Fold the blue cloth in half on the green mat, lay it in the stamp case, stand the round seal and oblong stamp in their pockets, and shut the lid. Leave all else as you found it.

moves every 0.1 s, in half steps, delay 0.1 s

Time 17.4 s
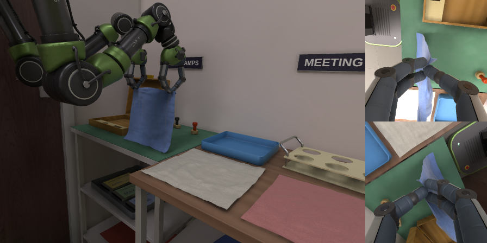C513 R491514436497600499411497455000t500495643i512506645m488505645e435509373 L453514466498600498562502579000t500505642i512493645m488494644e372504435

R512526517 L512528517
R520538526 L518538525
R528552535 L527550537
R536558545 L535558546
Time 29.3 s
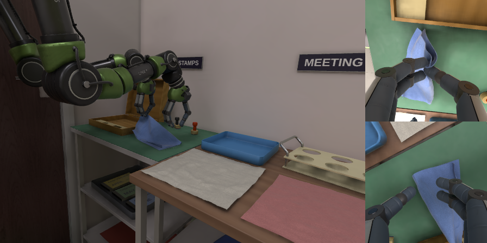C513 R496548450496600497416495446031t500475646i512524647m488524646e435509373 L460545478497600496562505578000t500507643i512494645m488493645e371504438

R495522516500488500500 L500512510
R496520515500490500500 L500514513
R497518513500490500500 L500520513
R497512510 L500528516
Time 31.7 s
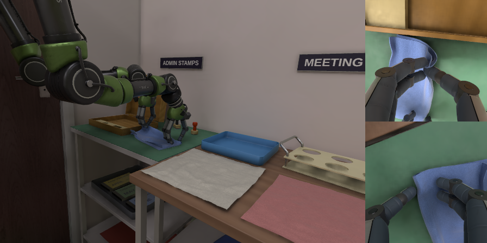C513 R496566456497600498422496438031t500476645i512524647m488524646e436509375 L460559485497600496562505578000t500507643i512494645m488493645e371504440

hold
Rt500498500
hold
R497506497t500498501
Rt500501501i500498500m500498500
R497506497t500502500
R495508496t500506499i500494499m500494499
R494508495t500511497i500491498m500491498
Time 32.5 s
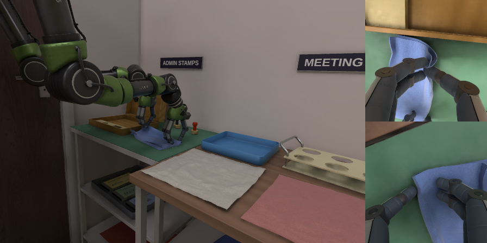C513 R496566456497600498422496438029t500476645i512523646m488522646e436509375 L460559485497600496562505578000t500507643i512494645m488493645e371504440

R492508494t500509497i500492498m500493498
R492508494t500511497i500493498m500493498
R494506495t500508498i500493499m500494499
R495504496i500494499m500495499
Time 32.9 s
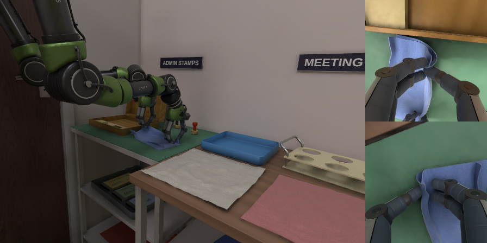C513 R495567456497600497422496438011t500487642i512515644m488514644e435509374 L460559485497600496562505578000t500507643i512494645m488493645e371504440

R495504496t500505499i500494499m500495499
R495506496i500495499m500496499
Rt500503500i500495500m500496500
R495504496t500503500m500496500
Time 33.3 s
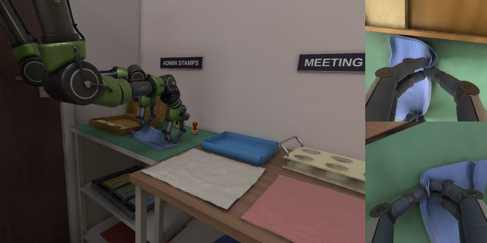C513 R494567455496600497422495438002t500491641i512510643m488510643e435509374 L460559485497600496562505578000t500507643i512494645m488493645e371504440

R495504496t500503499
R495506496t500504498i500496499m500495499
R495506496t500505498
hold
hold
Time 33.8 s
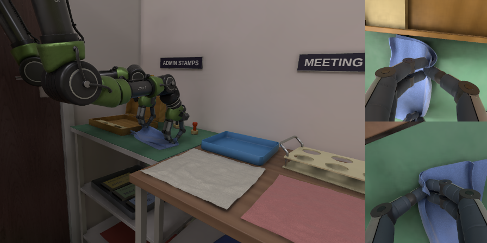C513 R494567455497600497422496437000t500492642i512508643m488508644e435509373 L460559485497600496562505578000t500507643i512494645m488493645e371504440

hold
R495500496
R495494496 L499496502
R495480496 L498488499
R498462496i500496499m500497499 L497476497
R498438493t500504499 L495456493
R498418493 L492440491
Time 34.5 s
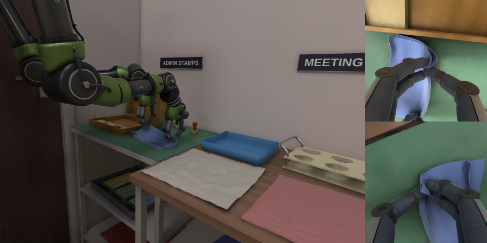C513 R494564455496600497422495438000t500493642i512507643m488507644e434509373 L460557485497600496562505578000t500507643i512494645m488493645e371504440

R499402492m500496499 L492422488
R499392492t500505498i500496499 L492412488
R498388490 L492406488
R495390493i500495499 L490406490
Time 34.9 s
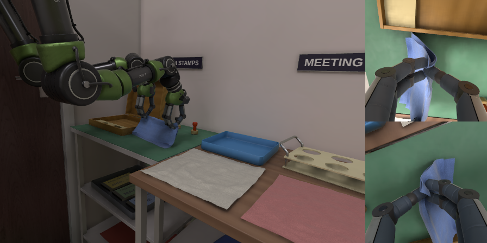C513 R494549454497600498422496438000t500493642i512507644m488507644e435509373 L459545483498600496562504578000t500507643i512494645m488493645e371504440

R488400506499506502500m500495499 L482414501501496498500
R478416521500512503500 L472426519503488497500
R459440547502522504500t500506498 L455448546503478493500
R446460570505530504500i500495498m500495498 L441466570506470489500
